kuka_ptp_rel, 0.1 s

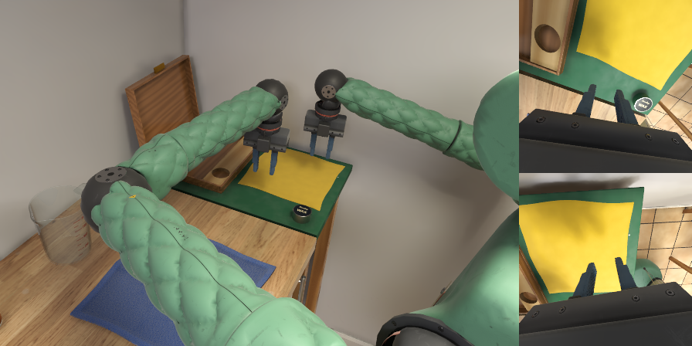R joints 50 57 -44 102 72 -104 87, 763 -448 999, -1 1 -100, -80 -60 0, 35. L joints 83 3 -87 79 82 -91 22, 781 -247 1011, 0 0 -100, -80 -60 0, 34. Torso joints 740. Base. Camera 15 464 1719, 61 -55 -57, -64 -77 6

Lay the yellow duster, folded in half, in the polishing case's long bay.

R: PTP_REL {A1 1.48, A2 -1.80, A3 -0.32, A4 -3.94, A5 -1.11, A6 -0.54, A7 -0.05}
R: GRIP(31.0)
L: PTP_REL {A1 -0.37, A2 -1.68, A3 -0.23, A4 -1.79, A5 -0.59, A6 0.51, A7 -1.91}
L: GRIP(31.0)
